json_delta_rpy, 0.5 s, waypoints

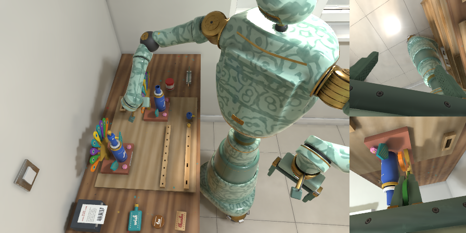R 309 -456 200, -45 -40 -80, 66 -75 1, 6. L 291 288 387, 0 0 -100, 0 -100 0, 110. Base. Camera 709 253 1126, -39 -45 -80, -71 70 -5

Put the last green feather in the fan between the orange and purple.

{"right": {"position": {"x": -4.2, "y": -4.3, "z": -8.0}, "rotation": {"roll": 0.4, "pitch": 0.2, "yaw": -0.1}, "grip": 0.06}, "left": {"position": {"x": 0.0, "y": 0.5, "z": -0.4}}}
